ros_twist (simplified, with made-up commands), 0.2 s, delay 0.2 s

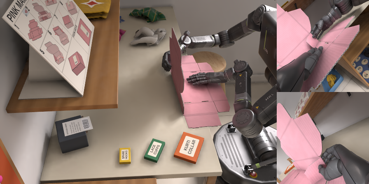R 538 -121 850, -4 97 -24, 98 9 19, 11, tips 16 38 121, 21 65 124, 4 63 124, -12 64 122, -28 66 110. L 375 -34 757, 31 -5 -95, -89 33 -31, 29, tips 55 -104 74, 27 -143 97, 4 -154 102, -18 -145 97, -40 -122 86. Base. Camera 784 1086 1750, -4 -75 -66, -100 7 -2

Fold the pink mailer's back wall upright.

right_twist: {linear: {x: -0.017, y: -0.190, z: 0.018}, angular: {x: -0.42, y: -0.15, z: -0.08}}
right_gripper: {position: 0.022}
right_thumb: {thumb_x: -0.006, thumb_y: -0.031, thumb_z: 0.010}
right_index: {index_x: 0.000, index_y: 0.012, index_z: 0.005}
right_middle: {middle_x: 0.000, middle_y: 0.011, middle_z: 0.005}
right_ring: {ring_x: 0.000, ring_y: 0.015, ring_z: 0.000}
right_little: {little_x: 0.000, little_y: 0.019, little_z: 0.000}
left_twist: {linear: {x: -0.003, y: -0.002, z: 0.019}, angular: {x: -0.02, y: -0.04, z: 0.00}}
left_gripper: {position: 0.014}
left_thumb: {thumb_x: 0.000, thumb_y: 0.000, thumb_z: 0.000}
left_index: {index_x: 0.001, index_y: -0.006, index_z: -0.003}
left_middle: {middle_x: 0.000, middle_y: 0.000, middle_z: 0.000}
left_ring: {ring_x: 0.000, ring_y: 0.000, ring_z: 0.000}
left_little: {little_x: 0.000, little_y: 0.000, little_z: 0.000}
cmd_vel: {linear: {x: 0.000, y: 0.000}, angular: {z: 0.00}}
